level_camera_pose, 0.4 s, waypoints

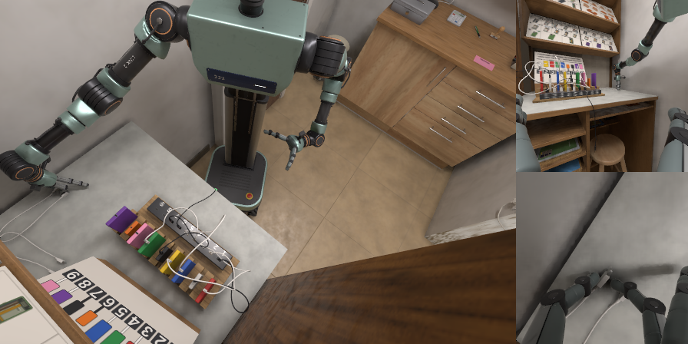R -669 968 354, -12 99 10, 99 12 2, 57, tips 0 -12 146, 12 104 128, -12 19 146. L 181 901 545, -88 -20 -43, -44 5 90, 126, tips 0 96 132, 12 -103 128, -12 -103 128. Base. Camera 1848, 11 90 43, 99 -12 0
R333742339488599510599512502057t500500500i500500500m500500500 L545725386412480457456505590126t500500500i500500500m500500500 B500500500

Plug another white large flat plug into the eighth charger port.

R333743338487599510599513502057m500502503 L545725387412480458456505590126
